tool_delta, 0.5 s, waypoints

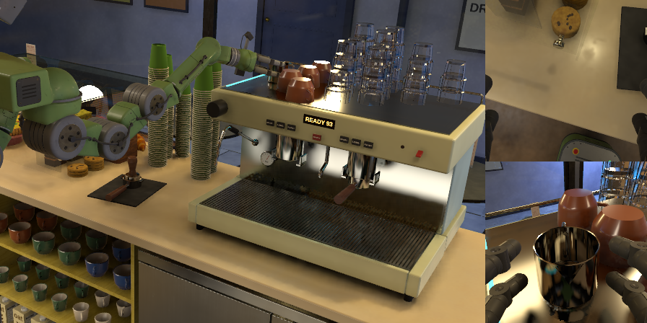R 124 390 1991, 84 24 48, 49 0 -87, 78, tips 18 -48 147, 18 46 147, -18 46 147, -18 -46 147. L -653 647 1983, 13 88 45, 96 0 -28, 126, tips 18 74 147, 18 -74 147, -18 -74 147, -18 74 147. Camera 901, 2 35 94, 100 -6 0

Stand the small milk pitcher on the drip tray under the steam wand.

R492500520500500500467t500516500i500489500m500488500r500510500 L500500500
